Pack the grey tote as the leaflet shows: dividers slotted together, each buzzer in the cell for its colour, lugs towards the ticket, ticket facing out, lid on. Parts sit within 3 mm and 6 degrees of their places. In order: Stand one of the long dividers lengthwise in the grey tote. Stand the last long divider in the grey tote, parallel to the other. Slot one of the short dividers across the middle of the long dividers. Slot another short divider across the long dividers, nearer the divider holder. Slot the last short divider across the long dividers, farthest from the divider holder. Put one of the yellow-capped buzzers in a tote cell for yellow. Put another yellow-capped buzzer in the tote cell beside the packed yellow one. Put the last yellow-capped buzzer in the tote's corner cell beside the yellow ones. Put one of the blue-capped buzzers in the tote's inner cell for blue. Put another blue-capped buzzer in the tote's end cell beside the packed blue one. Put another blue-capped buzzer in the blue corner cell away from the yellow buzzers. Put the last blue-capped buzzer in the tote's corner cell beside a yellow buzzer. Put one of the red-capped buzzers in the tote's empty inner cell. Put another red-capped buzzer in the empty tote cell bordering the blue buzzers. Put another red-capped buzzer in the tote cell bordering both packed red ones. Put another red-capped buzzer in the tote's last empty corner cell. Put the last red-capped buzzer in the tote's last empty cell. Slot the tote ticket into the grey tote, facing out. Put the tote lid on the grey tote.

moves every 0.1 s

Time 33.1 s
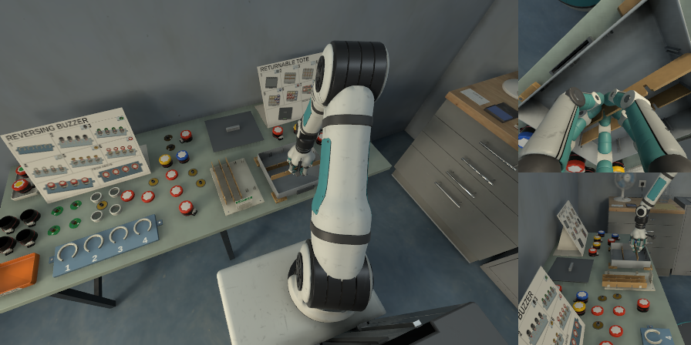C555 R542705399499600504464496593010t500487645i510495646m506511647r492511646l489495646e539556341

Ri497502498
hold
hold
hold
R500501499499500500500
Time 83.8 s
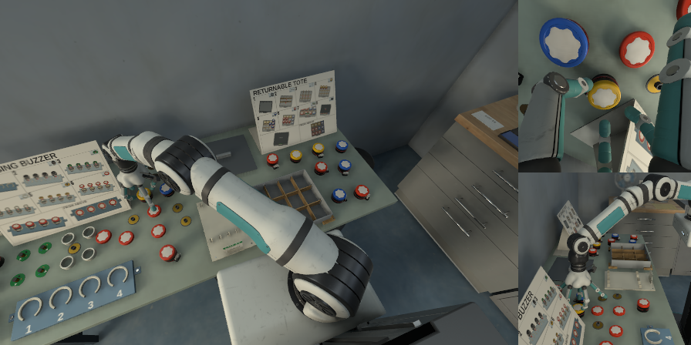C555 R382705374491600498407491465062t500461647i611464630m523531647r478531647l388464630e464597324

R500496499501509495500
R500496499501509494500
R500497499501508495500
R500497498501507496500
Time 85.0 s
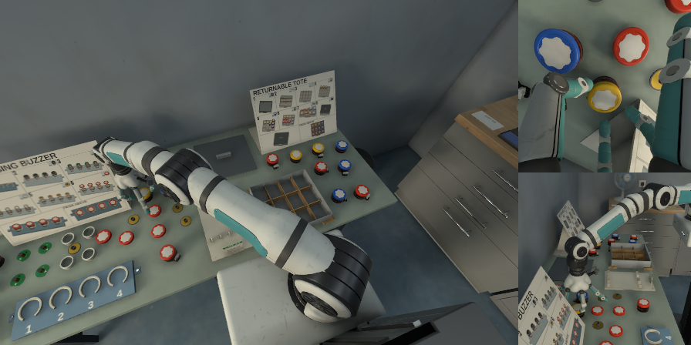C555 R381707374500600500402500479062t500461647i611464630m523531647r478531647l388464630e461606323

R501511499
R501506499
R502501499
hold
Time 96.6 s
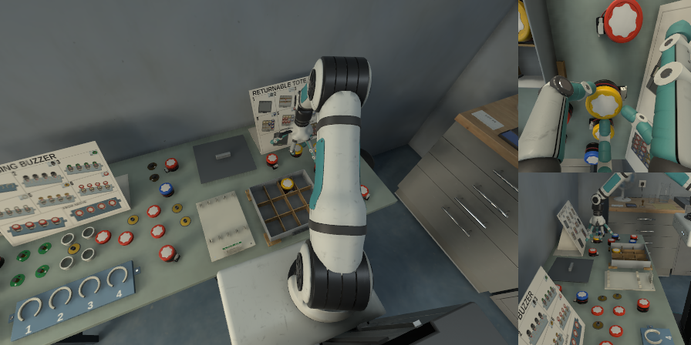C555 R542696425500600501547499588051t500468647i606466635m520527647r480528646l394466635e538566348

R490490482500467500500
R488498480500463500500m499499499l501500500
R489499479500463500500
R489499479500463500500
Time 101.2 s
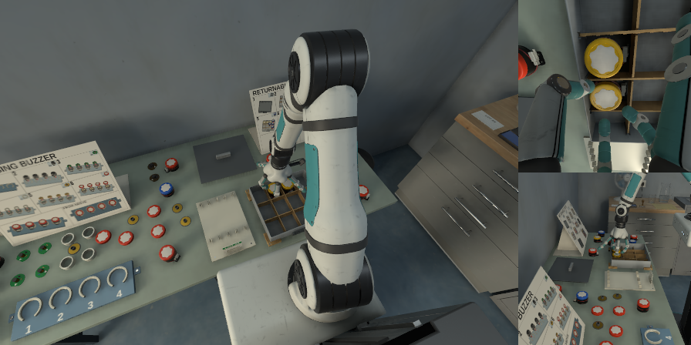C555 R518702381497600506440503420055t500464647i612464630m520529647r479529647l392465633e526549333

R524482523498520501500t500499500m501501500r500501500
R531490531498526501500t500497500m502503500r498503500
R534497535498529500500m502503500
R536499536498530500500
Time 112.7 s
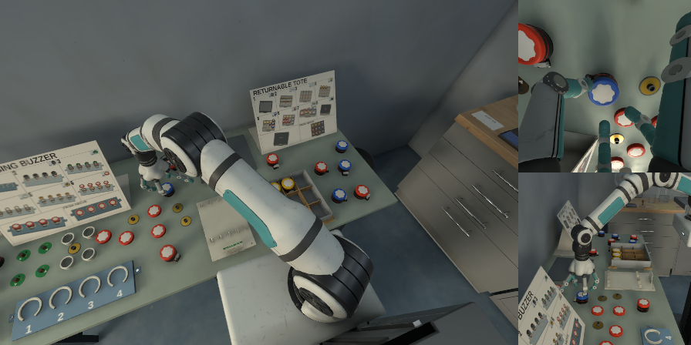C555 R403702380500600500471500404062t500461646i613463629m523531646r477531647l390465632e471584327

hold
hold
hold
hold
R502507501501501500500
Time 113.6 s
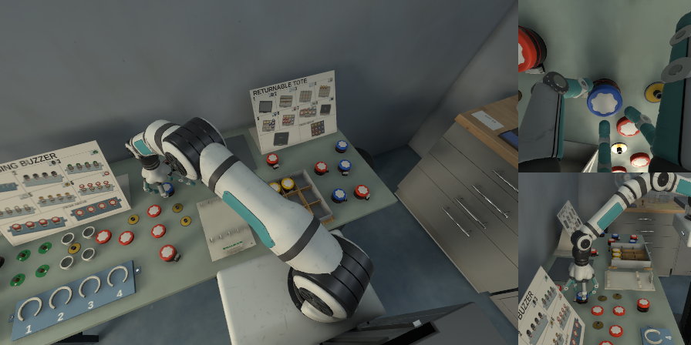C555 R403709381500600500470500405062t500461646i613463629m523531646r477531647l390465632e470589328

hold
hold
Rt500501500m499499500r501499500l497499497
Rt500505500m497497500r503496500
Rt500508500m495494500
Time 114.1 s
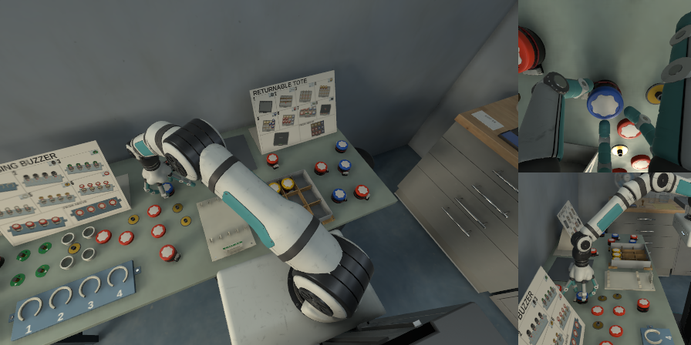C555 R403710381500600500470500405059t500463646i613463629m522530646r478530647l390465632e469589328

Rt500505500m498497500r503496500
Rt500505500m498496500r503496500
Rt500501500m500499500r501499500
Rt500502499i499500501m499498499r501499499l498499498
Ri498501502l500500499
Ri497501502
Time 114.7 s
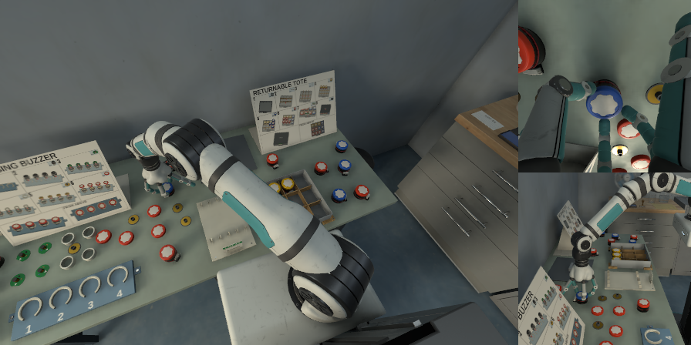C555 R403709381500600500470500405051t500467647i612464630m520527646r480528647l391465633e469589328

Ri497501502l500499500
hold
Ri497501503m499499500l498499498
hold
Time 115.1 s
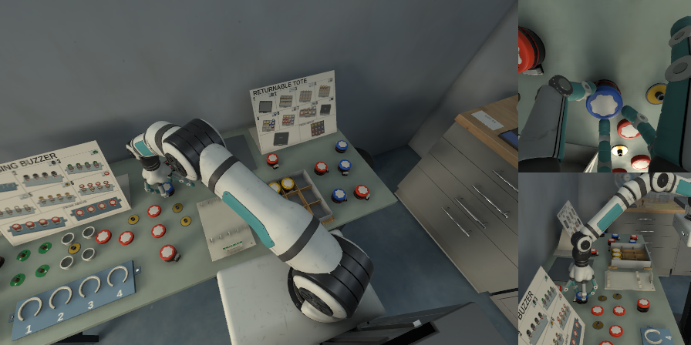C555 R403710381500600500470500405051t500467647i609465633m520527646r480528647l392464633e469589328

hold
R502498499i499500501l501501501
Ri501500499l502501502
hold
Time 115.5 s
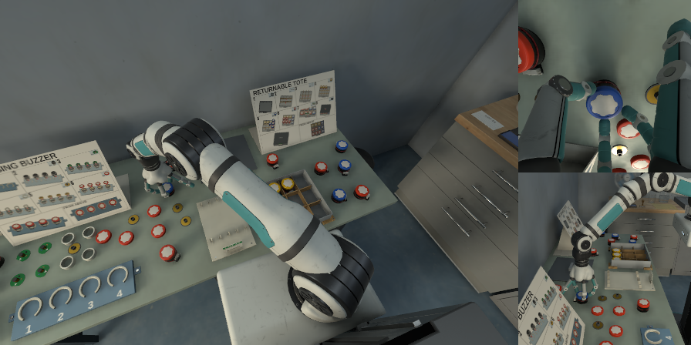C555 R403709381500600500470500405052t500467647i607465634m520528647r480528647l392465634e469589328

R501499499
Ri503499497l499500499
R501492499
R501479499
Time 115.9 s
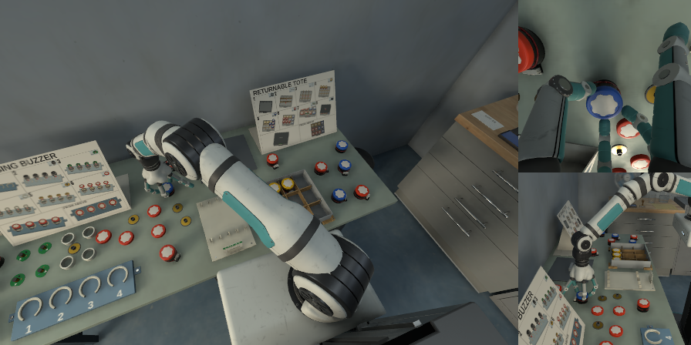C555 R403708381500600500470500405052t500467647i605466636m520528647r480528647l393465634e470588328

R502466500l501500500
R502458500500501500500
R511462499500509500500m498498499l502501501
R524473499500523500500
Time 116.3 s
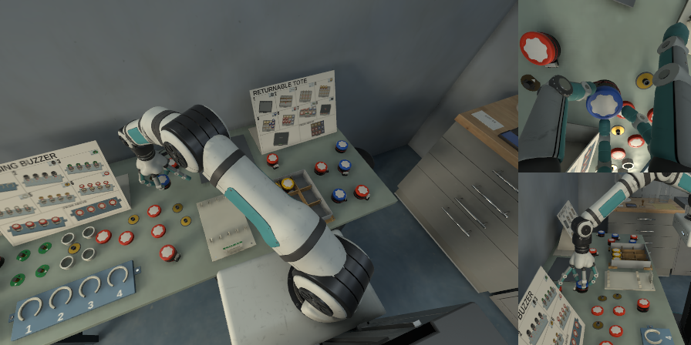C555 R405693381500600501464501407052t500467647i604466637m520528647r480528647l394466635e474577325

R535485499501533500500
R539493499501537499500
R540497498500538499500
R540499498500538500500
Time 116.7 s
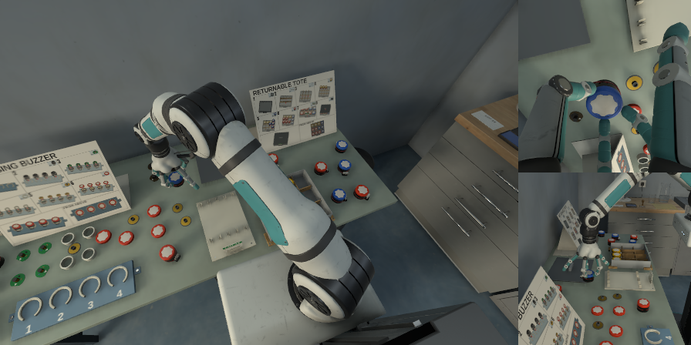C555 R421689380501600501421501439051t500467647i604466637m520527646r480528647l395466635e481566324

R540499499501538500500
R540499499501538500500
R539499498501538500500
R540499498501538500500
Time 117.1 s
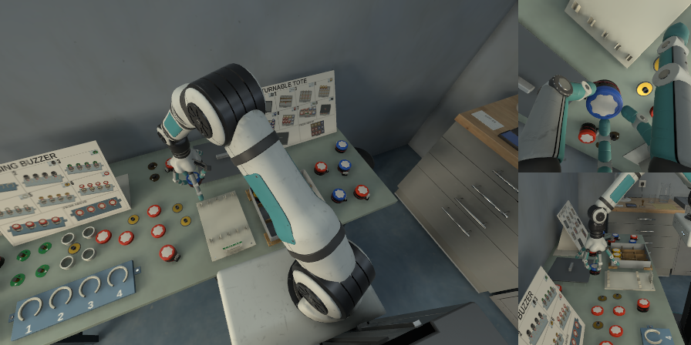C555 R438689380501600502400501493051t500467647i604466637m520527646r480528647l395466635e489558324

R540498498501538500500
R540498499501538500500
R540499499501538500500
R539499498501538500500
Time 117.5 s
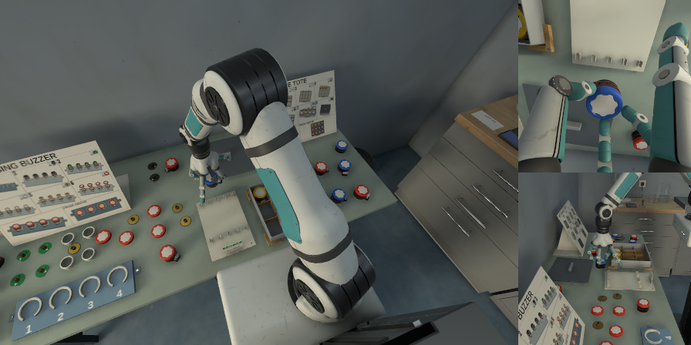C555 R455689380502600503413500550051t500467647i604466637m520528646r480528647l395466635e497552323

R539499498501538501500
R540499498501538501500
R540499499501538500500
R540499499501538500500
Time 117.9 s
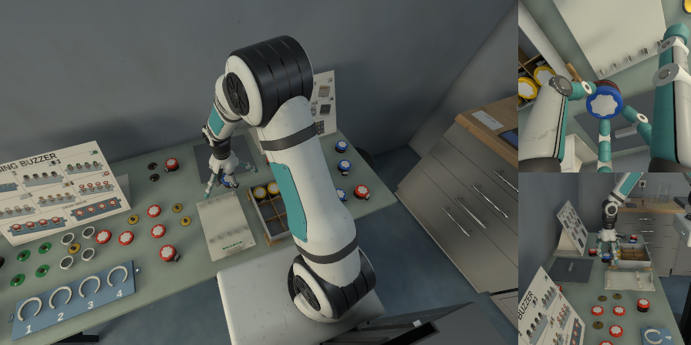C555 R472689379503600503456499590051t500467647i604466637m520528646r480528647l395466635e505547323

R539499499502538501500
R539498498502537501500
R535499498501533500500
R527499499501526500500
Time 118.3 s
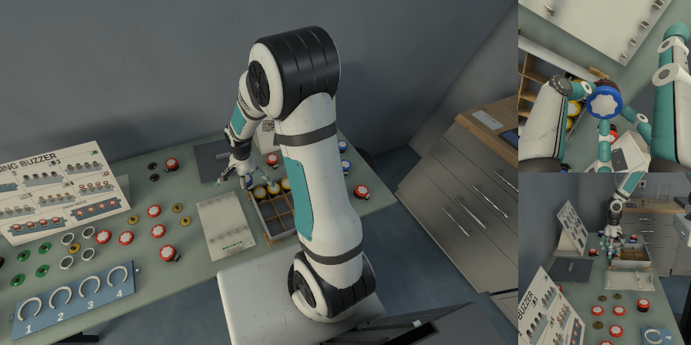C555 R489689379503600503510496599051t500467647i604466637m520528646r480528647l395466635e512544322

R517499499501516500500
R508499499501507500500
hold
hold
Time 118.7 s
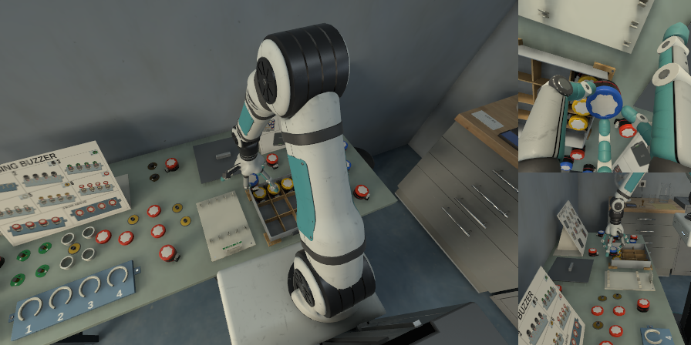C555 R493689379503600504525495597051t500467647i604466637m520528646r480528647l395466635e515543322

hold
B496494500
B490484500
B483473500
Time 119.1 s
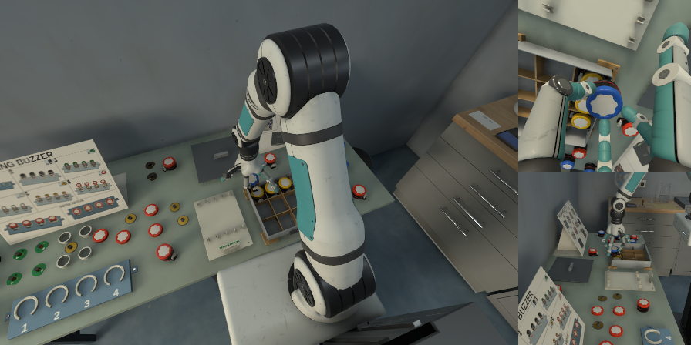C555 R494689378504600504525495597051t500467647i604466637m520528646r480528647l395466635e515543322

B477465500
B473458500
B471455500
B471455500
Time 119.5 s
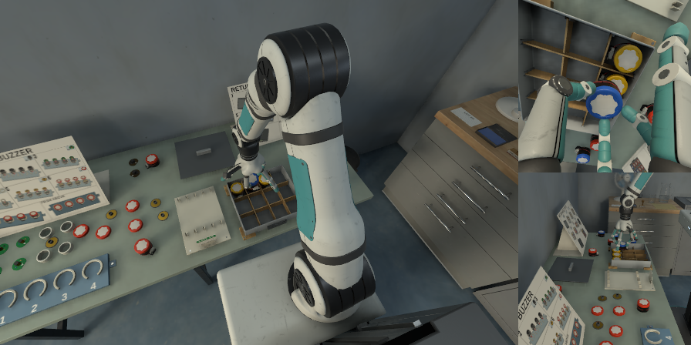C555 R493689379503600504525495597051t500467647i604466637m520528646r480528647l395466635e512543323

B472458500
B476464500
B482472500
B489482500
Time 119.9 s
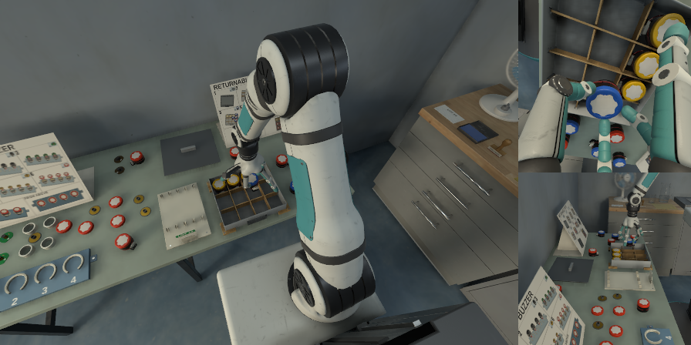C555 R492689379503600504525495597051t500467647i604466637m520528646r480528647l395466635e512544323

B495493500
R498500500
hold
hold
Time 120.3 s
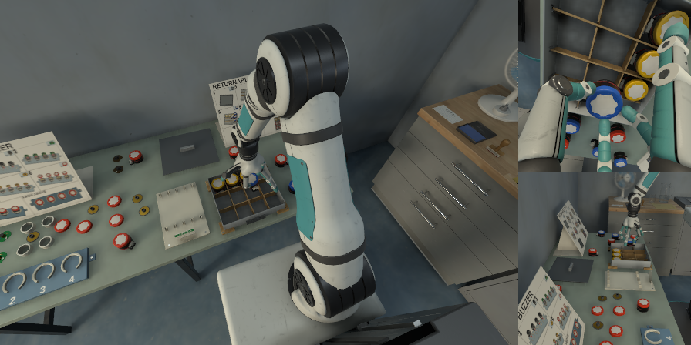C555 R493689379504600504525495597051t500467647i604466637m520528646r480528647l395466635e515543322

hold
hold
hold
hold
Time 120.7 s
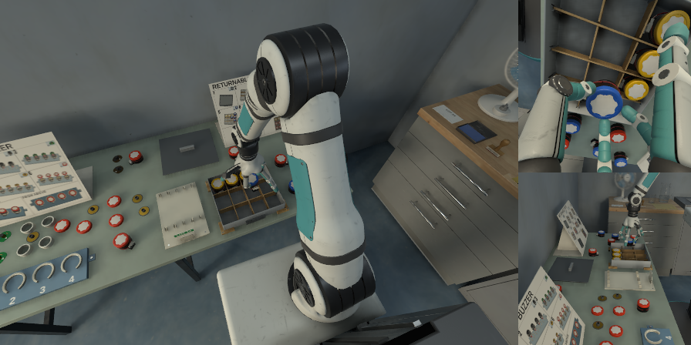C555 R493689379504600504525495597051t500467647i604466637m520528646r480528647l395466635e514543322

R501505500
R501511500
R502514500
R502512500
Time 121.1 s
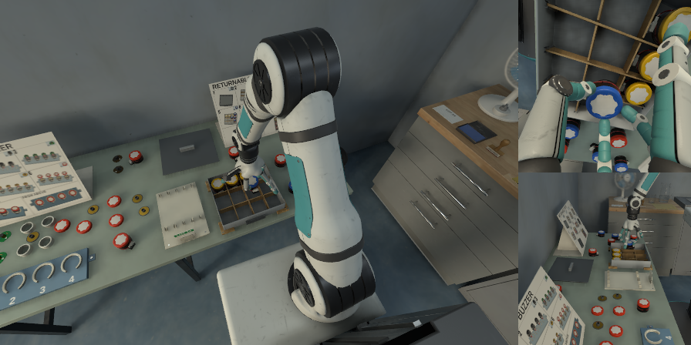C555 R493694379504600504525495597051t500467647i604466637m520528646r480528647l395466635e513546325

R501507499
hold
hold
hold
R502508501500500502500
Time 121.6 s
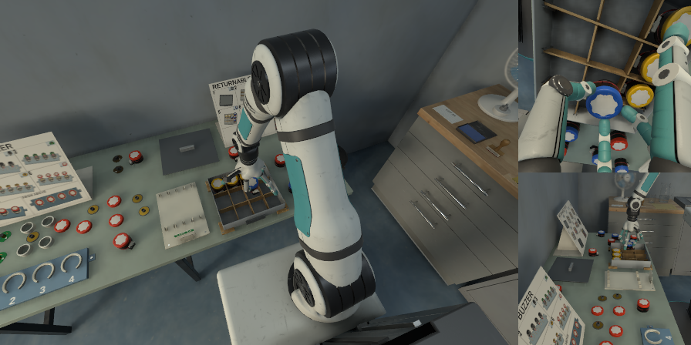C555 R493696379504600504525495597051t500467647i604466637m520528646r480528647l395466635e513547326

R502517502499500504500
R501519501
R500517500
R501516499
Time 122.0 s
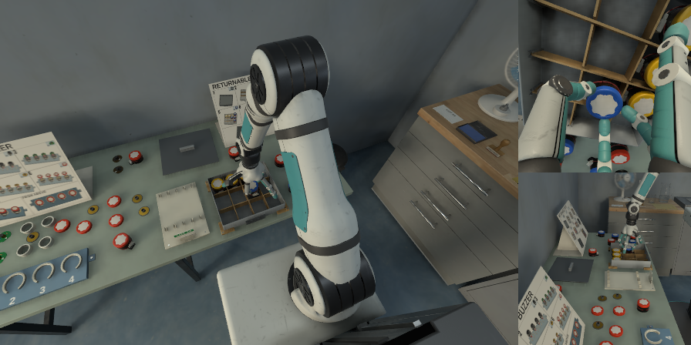C555 R493704379500600503525497597051t500467647i604466637m520528646r480528647l395466635e512552332

R501515499i503499497m499499500r500499500
R501509499t500501500i501500499m500499500
Rt500499500i501500500m500501500r500501500
Rr500501500
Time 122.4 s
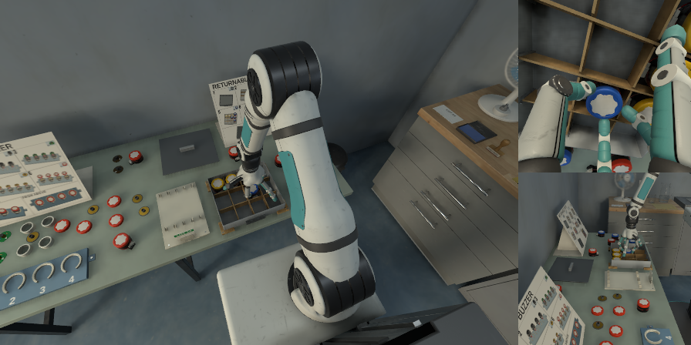C555 R493708379500600503525497597052t500467647i603467638m520528647r479528647l395466635e511555334

Rt500499500m501501500
Rt500498500i503499498l499499499
Ri505498496l496498497
R501497500i506498495l495498496
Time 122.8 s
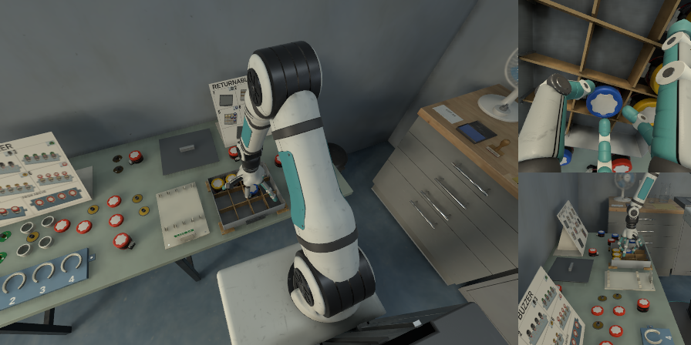C555 R493708379500600503525497597055t500465647i608465634m521529647r479529647l392465633e511555334

R502486500i505498496l495499496
R505475503500504501500i504498496l496499497
R514476514500516501500
R524484526500529501500t500499500i503499497m501501500r499501500
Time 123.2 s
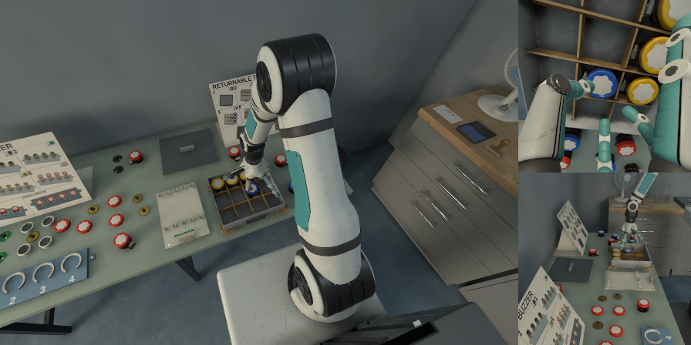C555 R497699384500600503541497591055t500464647i610464631m521529647r479529647l387464629e514550331

R530492533499535501500t500497500m502503500r498503500
R531497535499538501500t500497500
R531499535500538501500
R531499535500538500500
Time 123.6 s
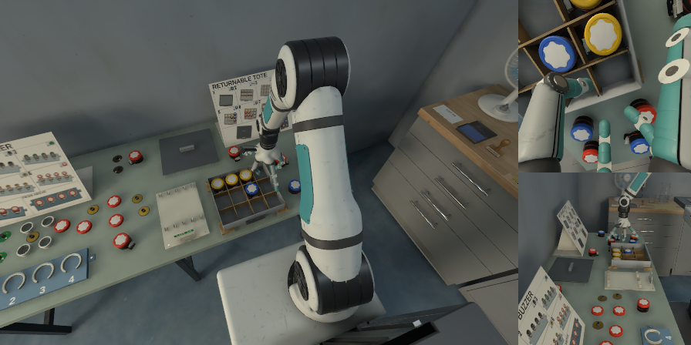C555 R510698399500600502584499554061t500461647i611464631m523531647r477531647l387464629e522553337

R532499535500538500500
R532499535500538501500
R531499535500538501500
R531499534500538500500
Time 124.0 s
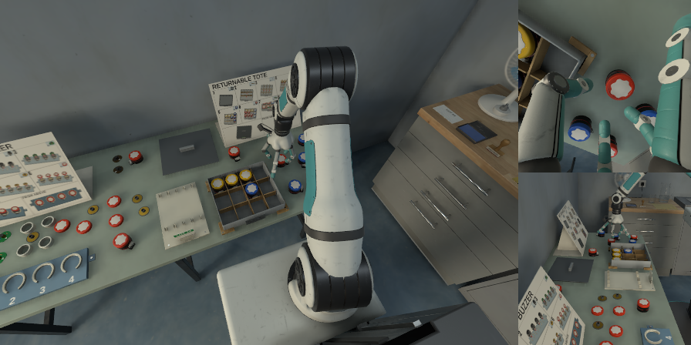C555 R524698415500600501600500498062t500461647i611464631m523532647r477532647l387464629e529560344

R531500534500538500500
R531500535500538500500
R531499535500538500500
R530499534500538500500
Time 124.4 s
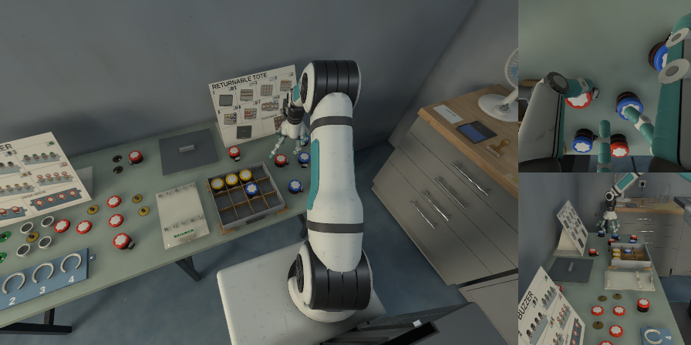C555 R537698431500600500582500442062t500461647i611464631m523532647r477532647l387464629e535570351

R530499534500538500500
R530499535500538500500
R530499534501538499500
R529500532501535499500
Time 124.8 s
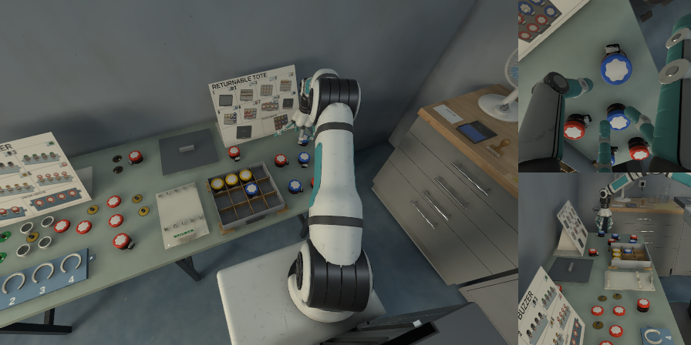C555 R550698446500600500536500407062t500461647i611464631m523532647r477532647l387464629e542584357

R521506523500526500500
R513512514500517500500
R505509506
R501502501501502499500
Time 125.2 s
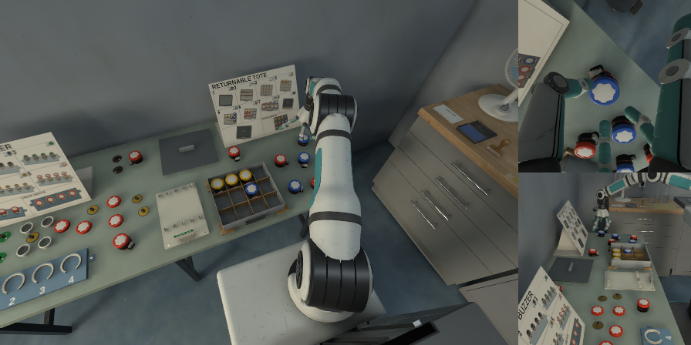C555 R556702452500600499515499401062t500461647i611464631m523532647r477532647l387464629e545596360

R500499499
hold
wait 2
R499498499
hold
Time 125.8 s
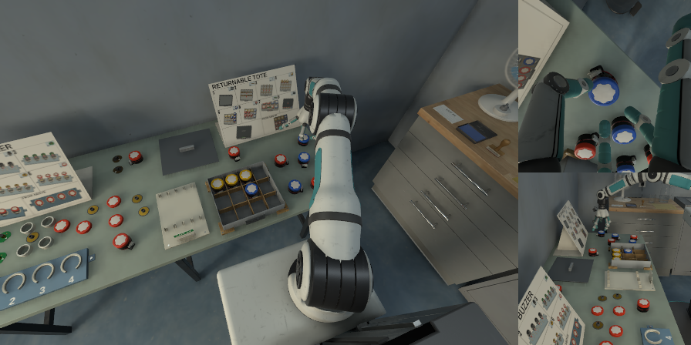C555 R555702452501600500515500401062t500461647i611464631m523532647r477532647l387464629e544596361

R499499499
hold
hold
hold
R501507500
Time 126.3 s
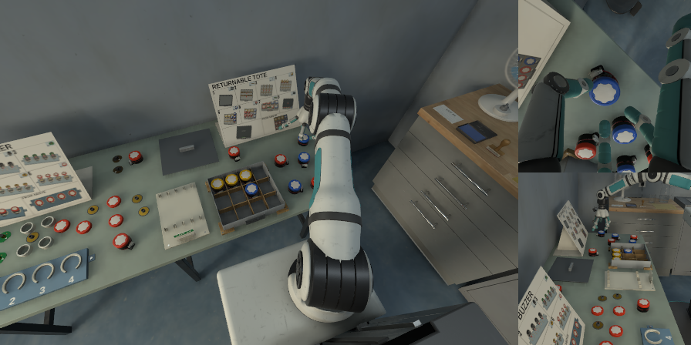C555 R555702453501600500515500401062t500461647i611464631m523532647r477532647l387464629e544596361

R501515501501499501500
R501517500
R501513499
R500507499
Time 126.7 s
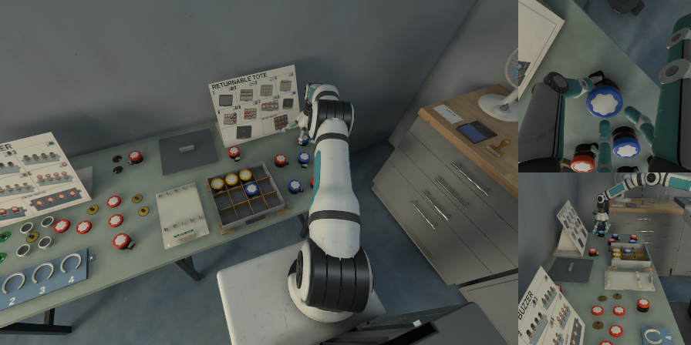C555 R556710453500600500516500401062t500461647i611464631m523532647r477532647l387464630e545601362

R500501499
hold
Rt500502500m499498500r501498500
Rt500505500m497496500r503495500
Rt500505500m497496500
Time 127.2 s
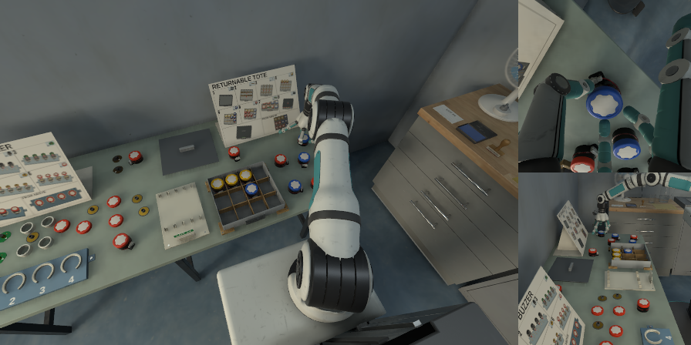C555 R556710453500600500516501401056t500465647i611464631m521529647r479529647l387464629e545601362

Rt500505500m497496500r503495500
Rt500505500m497496500r504495500
Rt500501500m500499500r501499500
Rt500502499i501500499m499498499r502498499l501500501
Ri499500500l502501502
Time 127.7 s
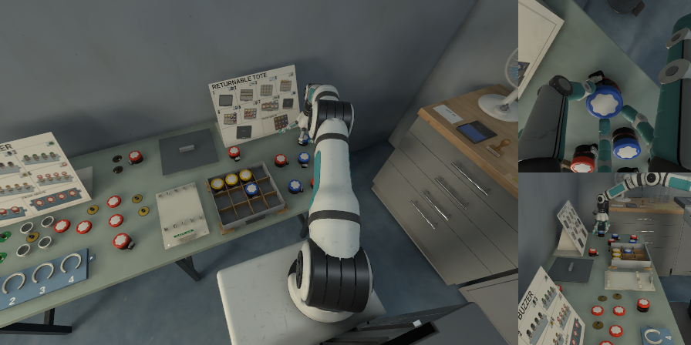C555 R556710453500600500516501401051t500467647i610464632m520527647r480527647l388464630e545601362

Ri499500501l503501503
Rt500503499m499499499
hold
R500497499
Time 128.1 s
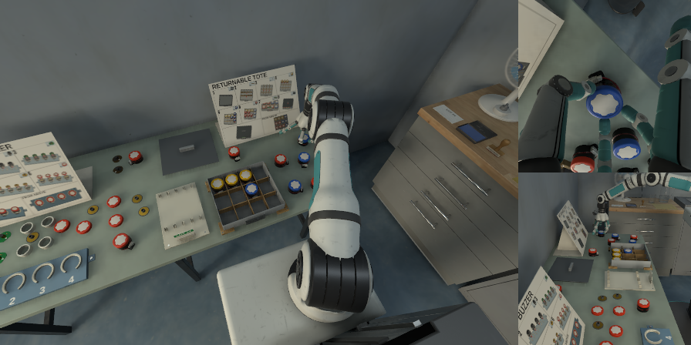C555 R556710453500600500516501401051t500467647i609464633m520527646r481527647l390465632e545601362

R500486499i499500500r501498499l501500501
R499474498
R497465496500495500500
R495464491500488500500i498501502
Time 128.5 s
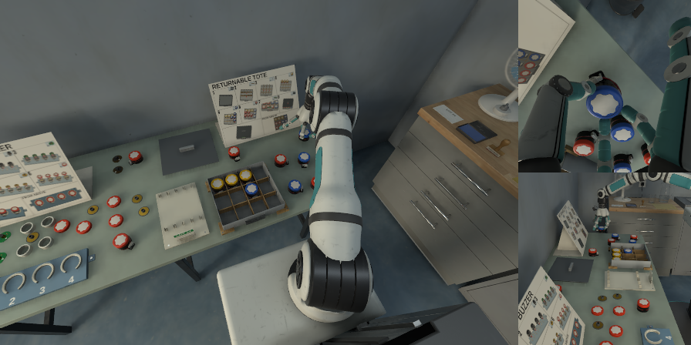C555 R555698452500600501522501402051t500467647i608465633m520527646r480527647l391465633e545594360

R490474484500478500500
R485489478500469499500
R482497475500464499500
R482498475500464500500
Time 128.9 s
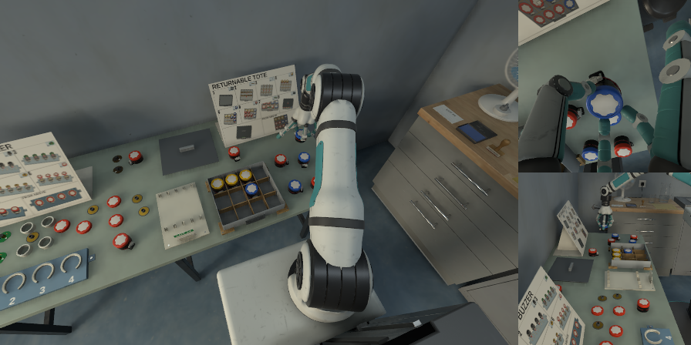C555 R548694443500600501564501423051t500467647i606466635m520527646r480527647l391465633e542580355

R483499474500464500500
R483499474500463499500
R483498475500464499500
R483498475500464499500
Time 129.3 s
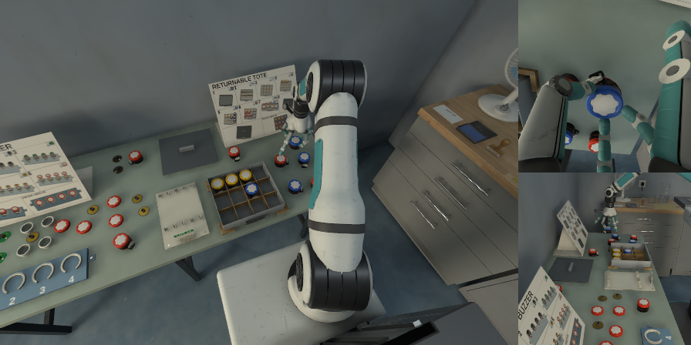C555 R541694432501600502595500469051t500467647i606466635m520527646r480527647l391465633e538570350

R483499475500464499500
R484499475500464500500
R484499475500463500500
R483499475500463499500
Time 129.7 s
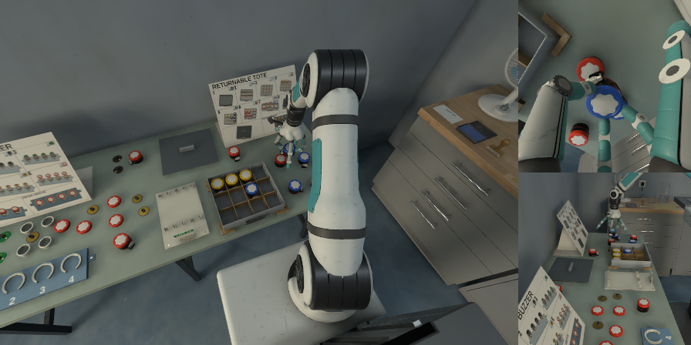C555 R533694421501600503597499525051t500467647i606466635m520527646r480527647l391465633e534562345

R483499475500464498500
R483499475499464499500
R484499475499464499500
R484499476500464499500
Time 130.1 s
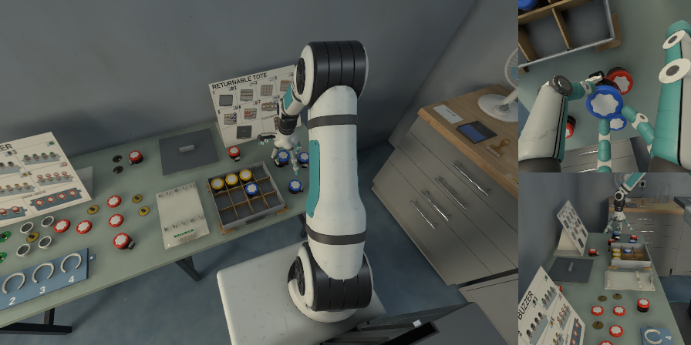C555 R526694410501600503568497573051t500467647i606466635m520527646r480527647l391465633e530556340

R483499475500464499500
R483499475500464499500
R484499475499464499500
R484499475499464498500
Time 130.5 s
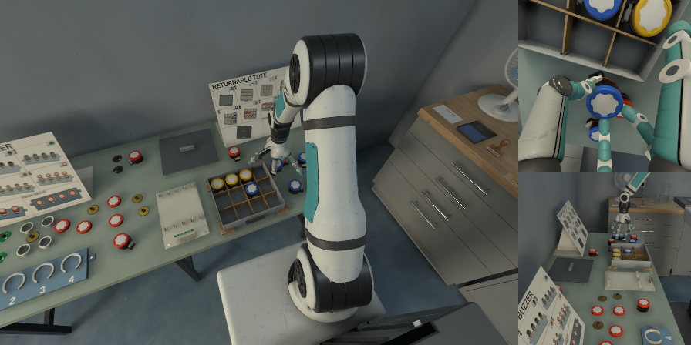C555 R518694400501600504519496598051t500467647i606466635m520527646r480527647l391465633e527551335

R483499476500464498500
R483499475500464499500
R484499475499465499500
R486500477499467498500
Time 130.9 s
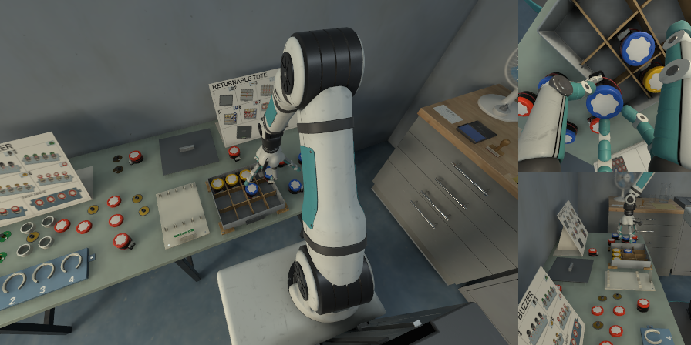C555 R511694389502600504465497594051t500467647i606466635m520527646r480527647l391465633e523548330

R489503482500474499500
R492505488500482500500
R497504494500491500500
R500501498
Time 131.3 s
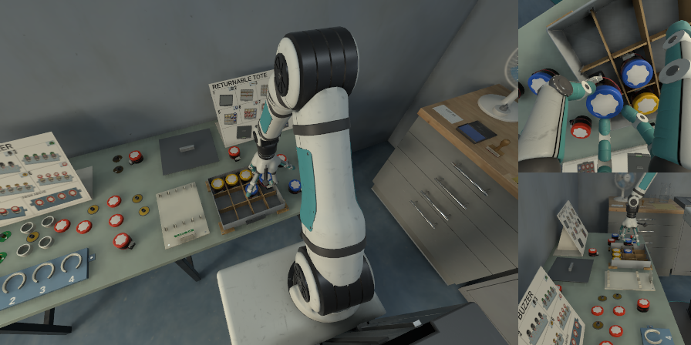C555 R508696385502600505444497583051t500467647i606466635m520527646r480527647l391465633e521547329

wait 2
R501499499500500500500
R501501499
R501509500499500499500
R502516502499500498500
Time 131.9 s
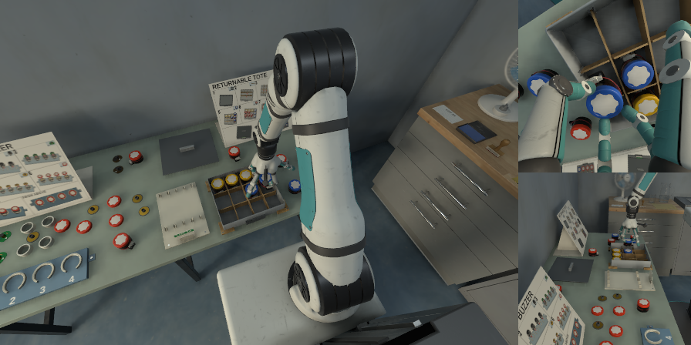C555 R508697385503600504445498583051t500467647i606466635m520527646r480527647l391465633e520548331

R501519502
R501518500
R501516499
R501514499t500502499m499500500
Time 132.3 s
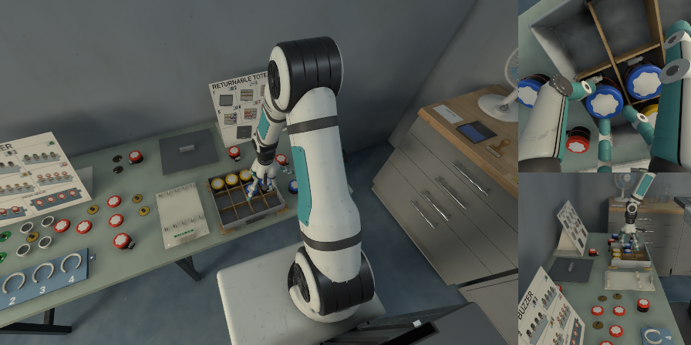C555 R508706386504600504444499583051t500467647i606466635m520527646r480527647l391465633e518554336

R501509499t500501500r500499500
Rt500499500m501500500r500501500
Rm501500500r500501500
Rt500499500m501501500r499501500
